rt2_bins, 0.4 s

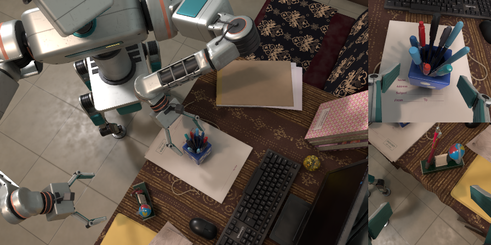R 728 -106 116, -6 58 -81, 100 10 0, 144. L 611 247 81, 56 36 -75, 54 -84 0, 112. Camera 990 211 1169, -39 3 -92, 26 96 -8

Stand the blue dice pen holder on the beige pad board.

0 128 128 128 128 128 128 0 97 108 160 111 155 127 56
